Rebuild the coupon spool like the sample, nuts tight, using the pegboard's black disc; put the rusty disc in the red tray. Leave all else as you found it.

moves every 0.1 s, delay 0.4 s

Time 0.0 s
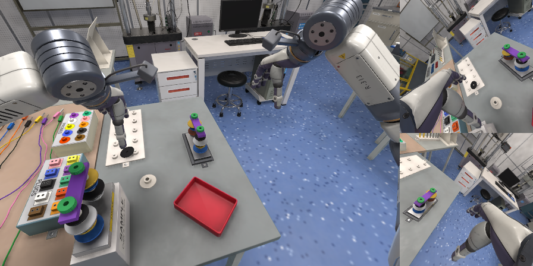C541 R548566366500600500473500596096t515488623i521606624m504606625r487607622l472604602e613567309 L453574338500600500527500404096t515512623i521394624m504394625r487393622l472396602e386546279 E484541

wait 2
Ri501500500r500489501l500498501
Ri502500500m501500500r500458494l502476507
Ri502500500m502500500r502437467l506446496
Rm502500500r503449447l507439468
Rr502477457l505461455
Rl501489465
Rr500500496l500501483
Rt500501500i501499500m500499500r500500495
R493502503500501500500t500512501i500485501m500488500 L500496500
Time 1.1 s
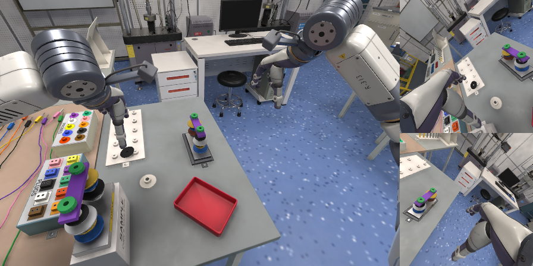C541 R548566366500600500473500596096t515488623i523605624m506606625r489543591l477550598e613567309 L453574338500600500527500404096t515512623i521394624m504394625r487393622l472396602e386546279 E484541

R482505508500502500500i500485501 L500491500
R469508515500504500500t500514501i500487500m500488500 L500484500
R461510519500505500500t500512500i500489500m500488500 L499481501
R455511521500506500500t500513500i500488500m500488500 L500477500
R452512522500506500500t500513500i500488500m500488500 L500476500
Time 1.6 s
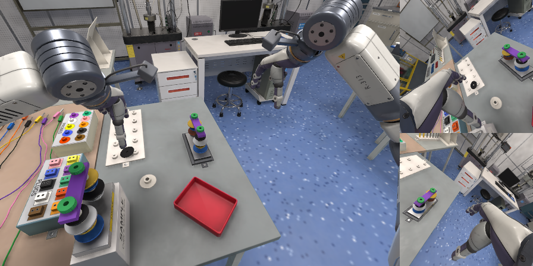C541 R548566367500600500473500596096t515491624i524601625m506603625r490540567l478539560e612567309 L453573338500600500527500404096t515512623i521394624m504394625r487393622l472396602e386545279 E484541

R450512522500506500500t500510500i500495500m500489500 L500474500
R452512522501506500500t500503500i500496500m500495500 L500476500
R457511520501505500500t500502500m500496500 L500479500
R463510517501505500500t500502500l501500499 L500481500e502484497
R474507512t501510498i500494499m500494498r500501498l501500498 L500486500e501485496
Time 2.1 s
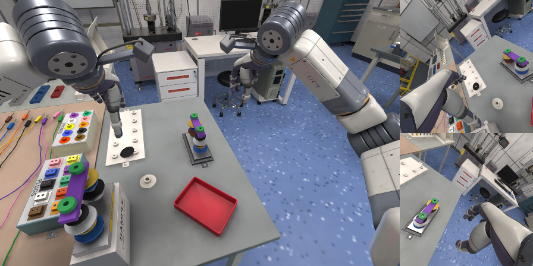C541 R529571375500600499481501598054t515512624i523579625m506583625r490540567l478539560e596569321 L453564338500600500527500404096t515512623i521394624m504394625r487393622l472396602e388541280 E484541

Rt500504500i500498500m500498500r500501499l500500499 Le500491497
Rt500499500i500501500m500501500l500500501
Rr500500501l500500501
R500500500
R500500500
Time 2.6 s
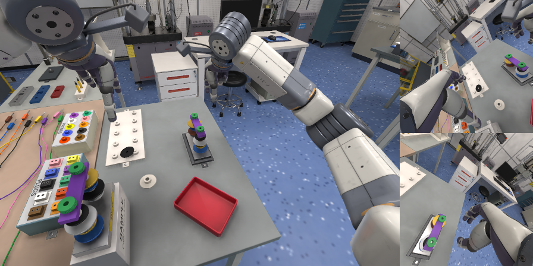C541 R510576384500600500489500599040t515520624i523574625m506575625r490540566l479539559e578568329 L453554338500600500527500404096t515512623i521394624m504394625r487393622l472396602e390534279 E484541

hold
R502500499500501500500 B500499502
R503500499 B500498504
R504500499500501500500 B500498505
R505500499500501500500 B500497506
R506500499500502500500 B500496507
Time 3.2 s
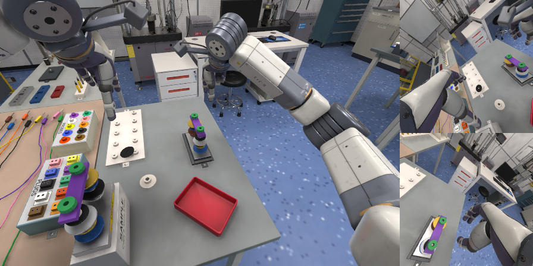C541 R509576385500600500489500599041t515519624i523575625m506575625r490540566l479539560e578569329 L453554338500600500527500404096t515512623i521394624m504394625r487393622l472396602e390534279 E484541

R507500499500502500500 B500496508
R508500499500502500500 B500496509
R508500498500502500500e504504498 B500495511
R509500497500503500500 B500494512
R511500497500503500500 B500493513
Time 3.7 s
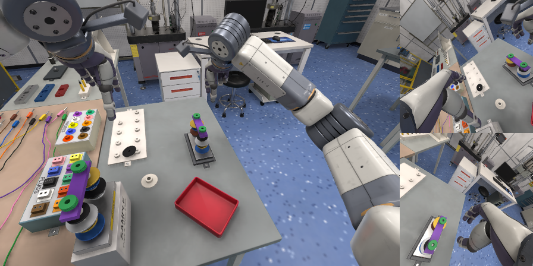C541 R511576384500600500492500600041t515519624i523575625m506575625r490540566l479539560e579569329 L453554338500600500527500404096t515512623i521394624m504394625r487393622l472396602e390534279 E484541

R512500497500504500500 B499493514
R513500497500503500500 B499492516
R512500496500504500500 B500492517
R513500497500504500500 B500492517
R514501497499504500500 B499491518
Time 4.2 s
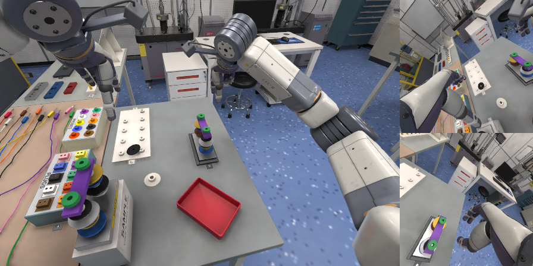C541 R515576383500600500496500600041t515519624i523575625m506575625r490540566l479539560e582570328 L453554338500600500527500404096t515512623i521394624m504394625r487393622l472396602e390534279 E484541

R515500496499504500500 B498490519
R516499495500505500500 B498490520
R516499495500505500500 B499490521
R515500496500505500500 B499489522
R515501496500505500500 B498489522
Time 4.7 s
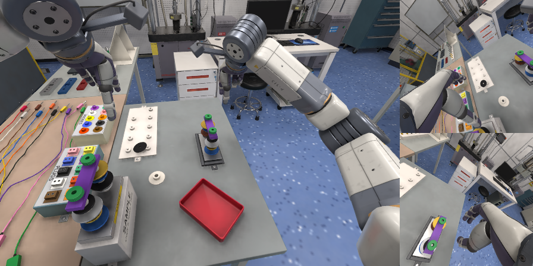C541 R522576381500600500503500600041t515519624i523575625m506575625r490540566l479539560e587570325 L453554338500600500527500404096t515512623i521394624m504394625r487393622l472396602e390534279 E484541

R517501494500505500500 B498489523
R518499493500505500500 B498489523
R517500494500505500500 B497488524
R517500495500505500500 B497487524
R517500494500506500500 B497487525
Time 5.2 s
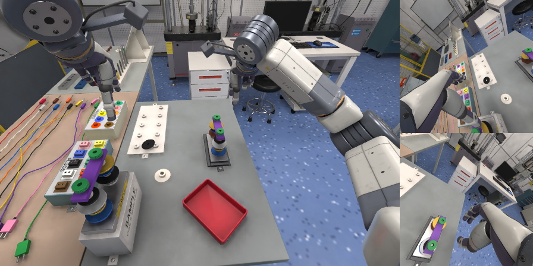C541 R529576379500600500510500599041t515519624i523575625m506575625r490540566l479539560e592570323 L453554338500600500527500404096t515512623i521394624m504394625r487393622l472396602e390533278 E484541

R518500494500506500500 B496488525
R517500493500506500500e508503494 B496488525
R517500493500506500500 B496488525
R517500494499505500500 B496488526
R518500494499505499500 B496488525
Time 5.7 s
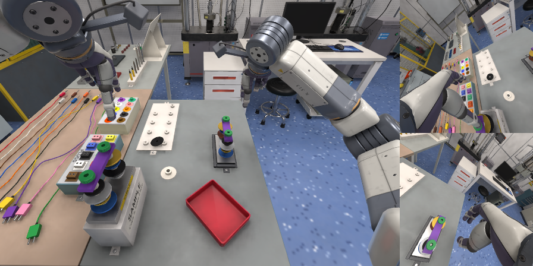C541 R538576376500600500520500598041t515519624i523575625m506575625r490540566l479539560e597570319 L453554338500600500527500404096t515512623i521394624m504394625r487393622l472396602e389534280 E484541

R517500494500506499500 B495487526
R517500493500506500500 B495487526
R517500493500506500500 B495488525
R517500494500506500500 B495489525
R516500493500505500500 B495489524
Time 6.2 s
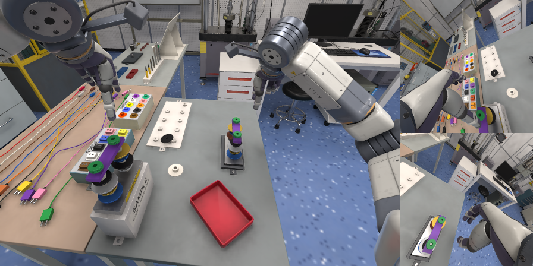C541 R546576373500600500529500596041t515519624i523575625m506575625r490540566l479539560e602570316 L453554338500600500527500404096t515512623i521394624m504394625r487393622l472396602e389534280 E484541

R515500493500505500500 B494489524
R516500494500505500500 B494489523
R516500494500505500500 B495489523
R515500494500505500500 B495490522
R514501494500505500500 B494491522
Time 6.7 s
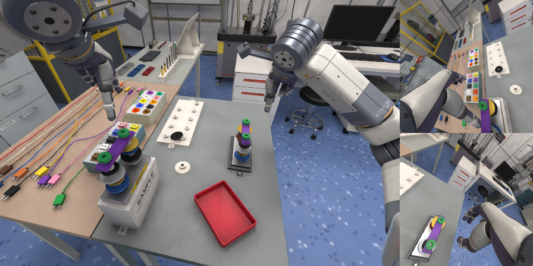C541 R554576370500600500538500593041t515519624i523575625m506575625r490540566l479539560e608570313 L453554338500600500527500404096t515512623i521394624m504394625r487393622l472396602e389534279 E484541

R513500494500505500500 B494491521
R513499493500505500500 B494491521
R513500494500505500500e510493491 B495492520
R513500495500504500500 B495492519
R512500496500504500500 B495493518
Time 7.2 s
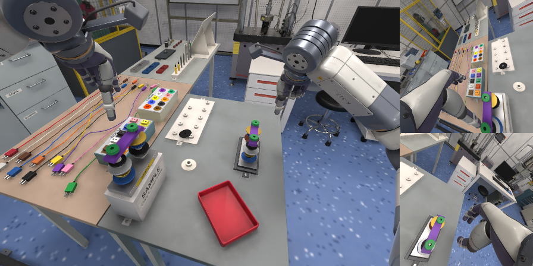C541 R562576367500600500546500589041t515519624i523575625m506575625r490540566l479539560e613569307 L453554338500600500527500404096t515512623i521394624m504394625r487393622l472396602e389534280 E484541

R511500495499504500500 B495493517
R510500495500504500500 B495494516
R510500496500503500500 B495494515
R509500496500503500500 B496494514
R509500496500503500500 B496495512
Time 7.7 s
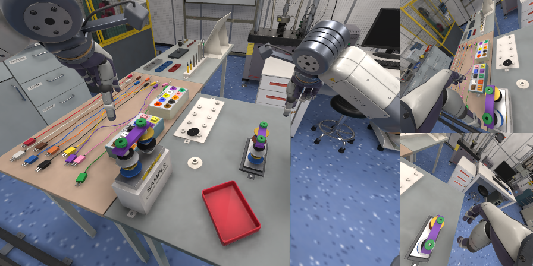C541 R568576364500600500553500585041t515519624i523575625m506575625r490540566l479539560e617566303 L453554338500600500527500404096t515512623i521394624m504394625r487393622l472396602e389534280 E484541

R508500496500503500500 B497496511
R507500496 B497496510
R506500498500502500500 B497497509
R505500498 B497497508
R504500498500502500500 B498498507
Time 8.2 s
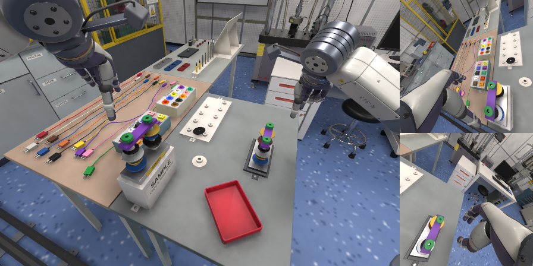C541 R572576362500600500557500582041t515519624i523575625m506575625r490540566l479539560e620565301 L453554338500600500527500404096t515512623i521394624m504394625r487393622l472396602e389534279 E484541

R503500498 B499498506
R503500499 B499498504
R502500500 B499499503
hold
hold
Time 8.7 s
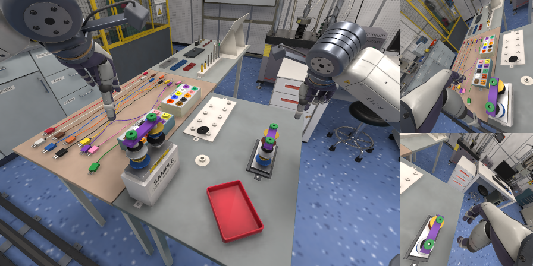C541 R575576361500600500560500580041t515519624i523575625m506575625r490540566l479539560e622565298 L453554338500600500527500404096t515512623i521394624m504394625r487393622l472396602e389534279 E484541

R500500500
hold
hold
hold
hold
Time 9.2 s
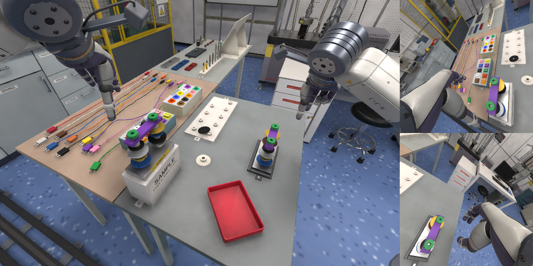C541 R576576360500600500560500580041t515519624i523575625m506575625r490540566l479539560e622564298 L453554338500600500527500404096t515512623i521394624m504394625r487393622l472396602e389534279 E484541

hold
E492501
E469505
E442509
E426512
E432511
E456507
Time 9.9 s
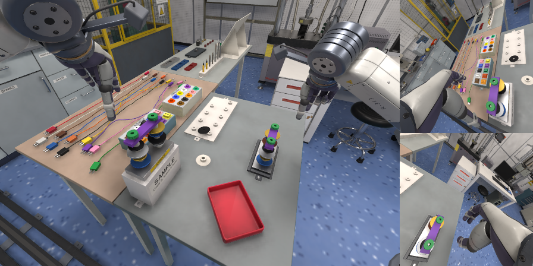C541 R576576360500600500560500580041t515519624i523575625m506575625r490540566l479539560e623564298 L453554338500600500527500404096t515512623i521394624m504394625r487393622l472396602e389534279 E484541

hold
hold
hold
hold
hold
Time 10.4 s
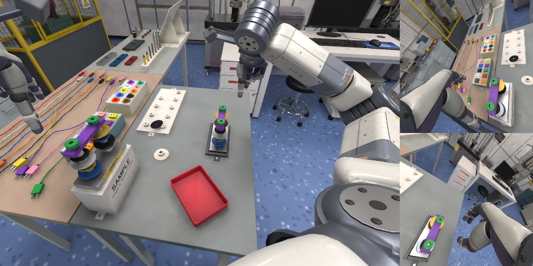C544 R534575377500600500534500594041t515519624i523575625m506575625r490540566l479539560e597563330 L423553320500600500554500416096t515512623i521394624m504394625r487393622l472396602e380533245 E467544

hold
R498502501500507500500t500502500e500488502
R496504503500514500500t500508499i500497499m500497499r500500499l500500499e497475505
R495505504500519500500t500504500i500499500m500499500l501500500e494467506 Le500500500
R494507505500521500500t500508499i500496500m500496500r500500498l500500498e490465507 Le500499500
R494509505500522500500t500497501i500500501m500500501r500500501l500500501e487466507
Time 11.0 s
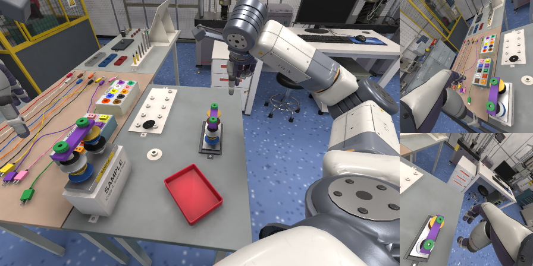C545 R527575378500600500530500595041t515519624i523575625m506575625r490540566l479539560e592563335 L419553317500600500558500418096t515512623i521394624m504394625r487393622l472396602e379532239 E464545

R494509506500523500500r500500501l500500501e483469508
R491513508499528500500e473467511
R488517511499536500500e464465513
R485520513500541499500t500499500e454469515
R485521513500543499500e452477514
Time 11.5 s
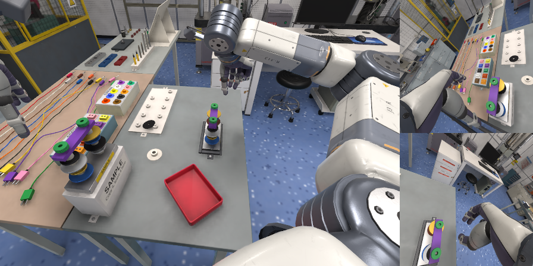C544 R525578380500600500556500583031t515526624i523572625m506572625r490540565l479539559e589549338 L419553317500600500558500418096t515512623i521394624m504394625r487393622l472396602e379532239 E464545

R485523512500542499500e452487513
R487523511500540500500e456495511
R490522509500536500500e462501509
R493519507500532500500e471504506
R496519503500522500500e481504504
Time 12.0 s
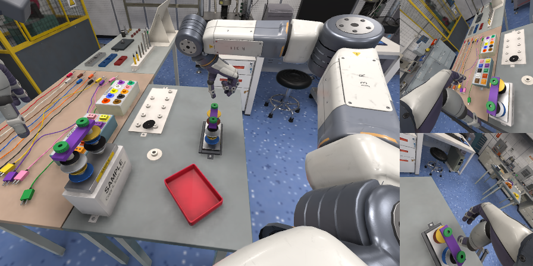C545 R518587386500600500595500531037t515521625i523573626m506574625r490540566l479539560e571535344 L419553317500600500558500418096t515512623i521394624m504394625r487393622l472396602e379532239 E464545

R498521501e489501502
R500517500e496499500
R500509500
R500502500
hold
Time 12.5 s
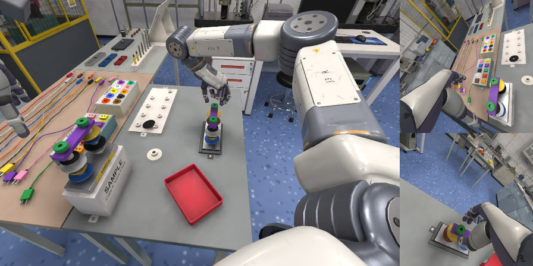C545 R514597389500600499598500480037t515521625i523573626m506574625r490540566l479539560e555534348 L419553317500600500558500418096t515512623i521394624m504394625r487393622l472396602e379532239 E464545

hold
R500500500t500509500i500491500m500491500
R500501500501500500500t500505499i500497499m500498499
Rt501519495i499490497m500491497r500500498l500500498
Rt500504500i500494500m500495500r500499500l501500500
Rt500497501i500498501m500497501r500500501
Rt500504499i500499500m500499500r500500501
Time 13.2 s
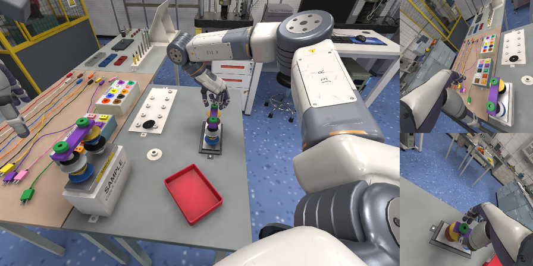C545 R514600389500600500598500480037t515521625i523573626m506573626r490540566l479539560e553534348 L419553317500600500558500418096t515512623i521394624m504394625r487393622l472396602e379532239 E464545

Rt502522492i499493497m500493496r500501498l500500498
R500501500500497500500t504534485i498485494m499486493r500500497
R500500500500479500500t504533485i498485494m499485493r500500497l501500497
R501499500500458500500t503534484i498482493m500482492r500500497l501500497
R501499499500444500500i498481493r500500497
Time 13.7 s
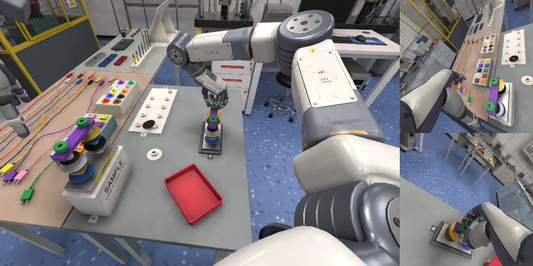C544 R514600389500600501598500480022t515529624i523565625m506566625r490540566l479539560e553534348 L419553317500600500558500418096t515512623i521394624m504394625r487393622l472396602e379532239 E464545

R501499499500441500500i498483494m500483493r500500497l500500498e540493489
R501500500500442500500t503532486i497485495m498484494r500500497l500500498
R500500500500441500500t503529487i497488496m498485494l500500498e551510485
R501500500500441500500t503526489i497489496m499487495r500501497l500501498
R501500500500442501500t502524491i498490497m500488496l500501498e556528479
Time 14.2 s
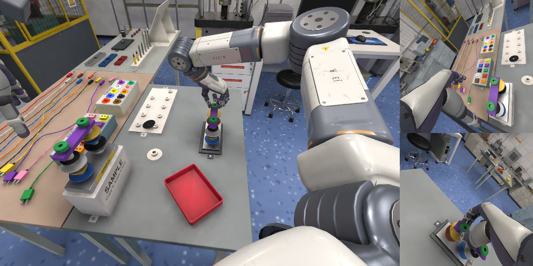C544 R514601389500600500597500525016t516532623i524563624m507565624r490540562l479539556e561532346 L419553317500600500558500418096t515512623i521394624m504394625r487393622l472396602e379532239 E464545

R501500500500442500500t502522492m501490496
R501500501500442500500t501521493i499491497r499501499l500501499
R501500501500444500500t501520493m500491496
R501500501500447501500t501519493i499492497r500501499l500501499
R501500501501462501500i499492498r500501499
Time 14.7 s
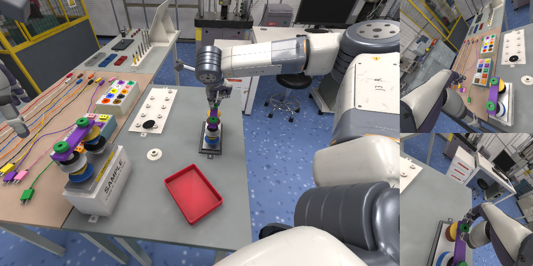C544 R514601389500600500533501594017t516532623i523563625m505564625r490541558l479540552e584537339 L419553317500600500558500418096t515512623i521394624m504394625r487393622l472396602e379532239 E464545

R500500502501481501500t501521492i499491497m500490496
Rt501524491i499490497m500489496r500501499
hold
R500500501i498490497
Rt501516495i499494498m500493497
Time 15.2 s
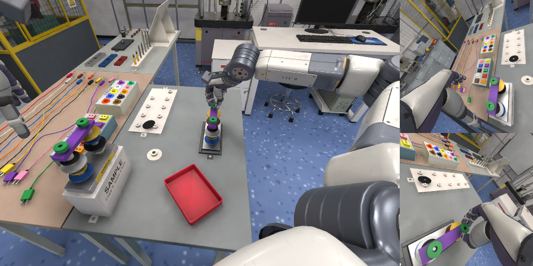C544 R515601389500600500449500586017t516531624i523563624m506564624r490542556l478541551e600547329 L419553317500600500558500418096t515512623i521394624m504394625r487393622l472396602e379533239 E464545

R500499501499504500500t500504499i500498499m500498499
R500499501499512500500t500498500i500501500m500501500
R500499500499529500500t500497500i500504500m500503500e490500509
R500499500500544500500t500497500m500503500
R499499500500554499500
R499499500500559499500
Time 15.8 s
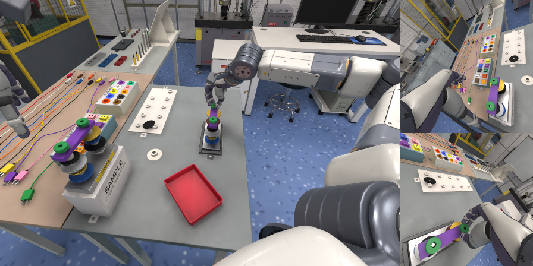C544 R515601389500600500445500584018t516531624i524563625m506564625r490543556l478541551e601548328 L419553317500600500558500418096t515512623i521394624m504394625r487393622l472396602e379533239 E464545

R498500500500561499500t500498500r500499502l500499501e450485529
R499501500500563499500i500501500m500501500r500499504l500499503e445483527
R499500501500563499500r500497505l501497504
R500499500500562499500t500499500r500499506l501499505e446490519
R500500500499562499500i500501501e448487514
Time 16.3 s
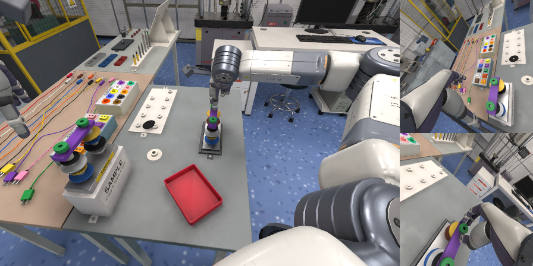C544 R515600389499600499513501599026t515527624i524567625m506568625r490543556l478541551e591545336 L419553317500600500558500418096t515512623i521394624m504394625r487393622l472396602e379533239 E464545

R500501500499562499500r500501503l500500503e450482509
R499499501500562499500r500500502
R500499501500563500500r500500502l500500502e463494505
R501500500500562500500
R501499501500562500500r500500501e479504503
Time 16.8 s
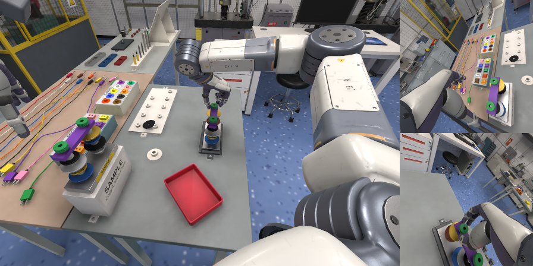C545 R515600389499600500592501540028t515525624i524569625m506569625r490540563l479539556e566539346 L419553317500600500558500418096t515512623i521394624m504394625r487393622l472396602e379532239 E464545

R500500500500562500500e488508502
R500500501500561500500
R501500500500562500500
R502500500500562500500
R502500500500562501500
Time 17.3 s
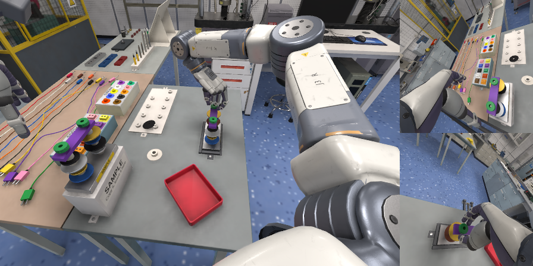C544 R515600389500600500580500441029t515525624i524569626m506569625r490541565l478539559e550537349 L419553317500600500558500418096t515512623i521394624m504394625r487393622l472396602e379532239 E464545

R502500500500561501500
R501500499500561501500
R501499499500561500500
R500500499500562501500e562498476
R500500499501560501500
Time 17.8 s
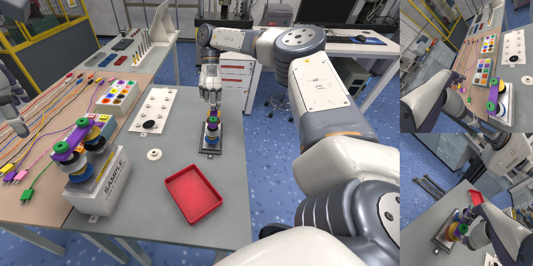C545 R515600390501600500491501400029t515525624i524569626m506569625r490540565l478539559e556541349 L419553317500600500558500418096t515512623i521394624m504394625r487393622l472396602e379532239 E464545

R499500498501541501500
R499500498501519501500
hold
hold
hold
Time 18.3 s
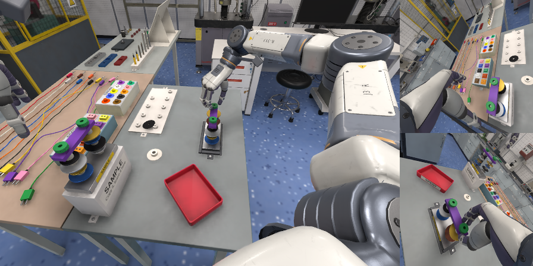C545 R515600390501600499410501456029t515525624i524569626m506569625r490540565l478539559e583541340 L419553317500600500558500418096t515512623i521394624m504394625r487393622l472396602e379532239 E464545

R500500500t500503501i500494500m500496501
R500501501500496500500
R500502501500477500500t500504500i500494499m500495500
R500501501500455500500i500498500m500498500
R499501501500441500500t500505499i499496499m500497499
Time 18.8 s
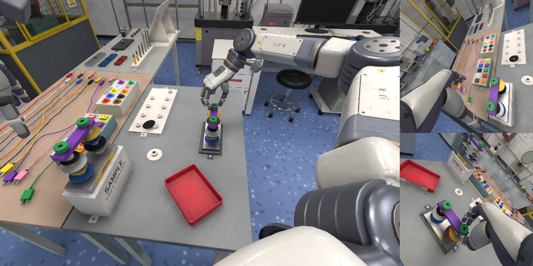C545 R515600389500600500404500472029t515525624i524569626m506569625r490540565l478539559e588542338 L419553317500600500558500418096t515512623i521394624m504394625r487393622l472396602e379532239 E464545

R499501501500438500500t501512497i498493498m500494497r500500498l501500498
R499501501500437500500t501518494i498489496m500491496r500500497e439500517
R500500501500437500500t501518494l501500497
R499500501500437499500t500518494i499489497m500491497r500500497
R499500501500438499500r500500497l500500498e463491503
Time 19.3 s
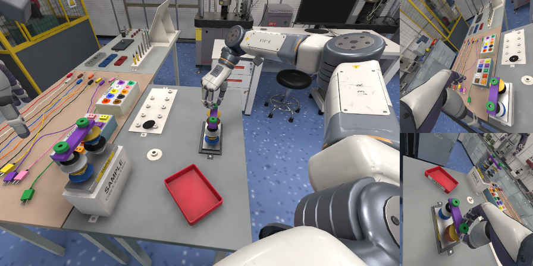C545 R515601390500600500428500430021t516529624i524564626m506565626r490540565l478539559e575542344 L419553317500600500558500418096t515512623i521394624m504394625r487393622l472396602e379532239 E464545

R499500500501437499500i498489497l500500498
R500500500501436499500r500500497l500501498
R500500500501437499500
R499500501500438499500t501517495r499501497l500501498e507481495
R500500500500437500500
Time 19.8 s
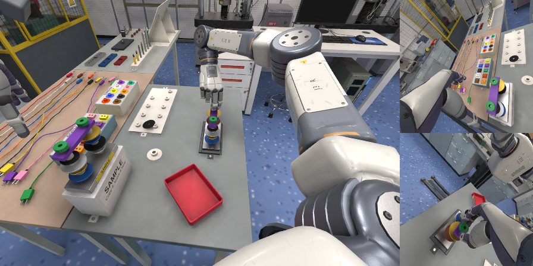C545 R515601390499600500523500403017t516531624i525563625m506564625r491540561l479539555e551541350 L419553317500600500558500418096t515512623i521394624m504394625r487393622l472396602e379532239 E464545

R500500500500438500500
R500500500501437500500t501515495i498491497r500501499l500501499
R500500500501437500500m500492497l500501499
R500500500500437500500t501514495r500501499
R499500500499437500500i499492498r500501499e555514487
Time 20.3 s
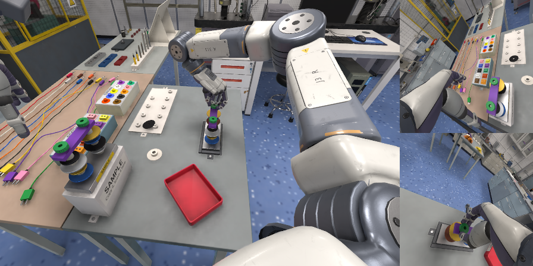C544 R514601390500600499596500471018t515531624i524563625m506564625r490541558l479541552e551533348 L419553317500600500558500418096t515512623i521394624m504394625r487393622l472396602e379532239 E464545

R500500500500437500500t502516495
R500500500500437501500t502517495i499491497m499492497r500501499
R500500499500438501500e556527475
R500500500500438500500
R501500500501442500500
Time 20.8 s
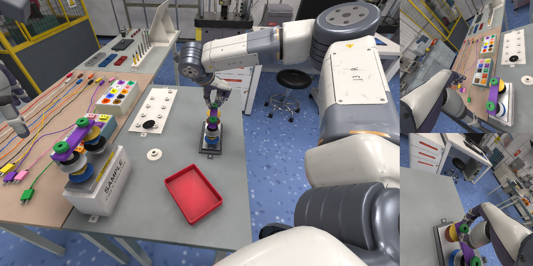C544 R515601390500600500579500561018t515530624i523562625m507564625r490542556l478542551e571531343 L419553317500600500558500418096t515512623i521394624m504394625r487393622l472396602e379532239 E464545

R501500500501446500500
R501499500501459501500
R500499501500478501500
hold
hold
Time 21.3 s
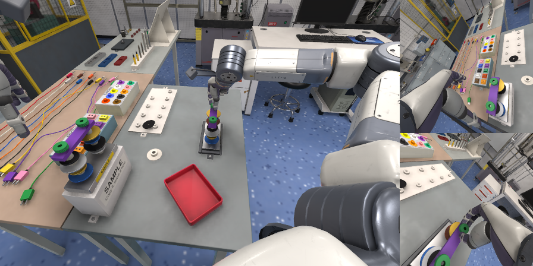C545 R514600389501600500479500598018t515530624i524562625m506563625r490543556l478542551e596544332 L419553317500600500558500418096t515512623i521394624m504394625r487393622l472396602e379532239 E464545

R500500500500500500500
hold
Rt500512496i499494498m500495498
R500499500500503500500t500504499i500498499m500498499
R500498500500509500500t500499500i500501500m500501500
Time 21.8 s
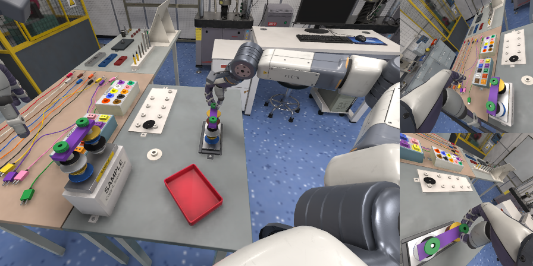C545 R515600389500600500445500583018t516530624i524562625m506563625r490543556l478542551e601547328 L419553317500600500558500418096t515512623i521394624m504394625r487393622l472396602e379532239 E464545

R500499500499524500500t500497500i500503500m500503500e493502507
R500499500499541499500t500496500i500505500m500504500
R499500499500553499500
R499499500501559500500
R498500500501561500500i500502500m500501500r500499502l500499502
R499500501500562500500i499501500m500501500r500498506l500499503e447484527
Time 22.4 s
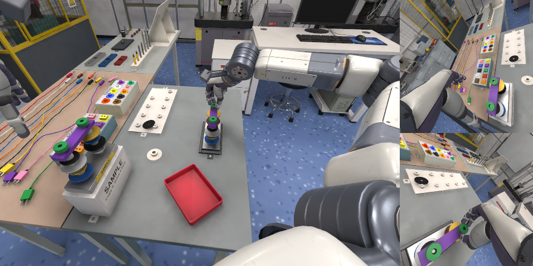C545 R515600389500600499463500593023t515527624i524565625m506566625r490543556l478542551e600547329 L419553317500600500558500418096t515512623i521394624m504394625r487393622l472396602e379532239 E464545

R499501501499562499500r500499505l501497504
R500500501499563499500r500499503l501499505e445488520
R499500500499563499500r500500502e446485515
R500500500499562499500r500500502l500500503e451481509
R500499501500562499500r500500502
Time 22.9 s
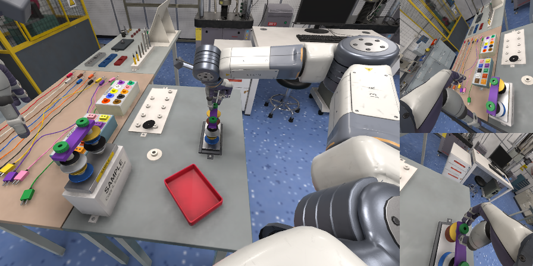C545 R514600389499600500556501583029t515525624i524569625m506569625r490541559l478541553e582542341 L419553317500600500558500418096t515512623i521394624m504394625r487393622l472396602e379532239 E464545

R500499501500562499500r500500502l500500502e462493504
R500500501500562500500r500500502
R500499501500561500500m501500500r500500502e477503503
R501500500500562500500e486506502
R501500500500562500500r500499501
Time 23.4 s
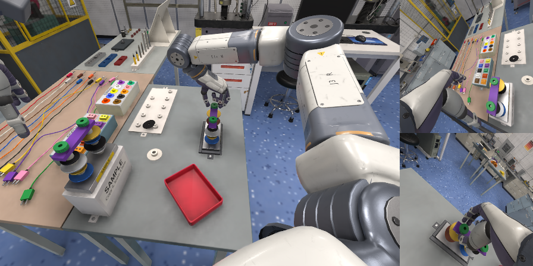C544 R514600390500600500600500493029t515525624i523569625m506569625r490541563l478539558e558536348 L419553317500600500558500418096t515512623i521394624m504394625r487393622l472396602e379532239 E464545

R501500500500561500500
R502500500500562501500
R502500501500561501500
R502500500500562501500
R501500499500561500500
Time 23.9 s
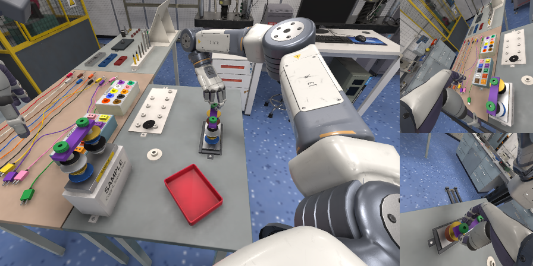C545 R514600390500600500554500416029t515525624i523569625m507569625r490541565l478539560e548538349 L419553317500600500558500418096t515512623i521394624m504394625r487393622l472396602e379532239 E464545

R500499499500562500500
R500500499500562501500
R501501499501561501500e561499473
R500500499501546501500
R499499498501524501500
